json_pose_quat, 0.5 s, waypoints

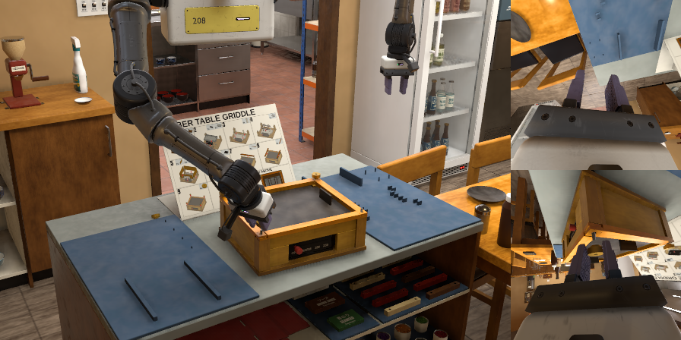R 483 -1 156, -41 39 -82, -70 -71 1, 23. L 60 560 335, 1 0 -100, -19 -98 0, 36. Base. Camera 1774 -363 846, -89 24 -38, 26 97 0
{"right": {"position": [0.483, -0.001, 0.156], "rotation": [0.110, -0.883, 0.362, 0.276], "gripper": 0.023}, "left": {"position": [0.060, 0.560, 0.335], "rotation": [0.001, -0.995, 0.098, -0.003], "gripper": 0.036}, "base": [0.000, 0.000, 0.000]}

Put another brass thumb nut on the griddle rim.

{"right": {"position": [0.483, -0.002, 0.139], "rotation": [0.110, -0.883, 0.363, 0.275], "gripper": 0.000}, "left": {"position": [0.060, 0.559, 0.335]}}
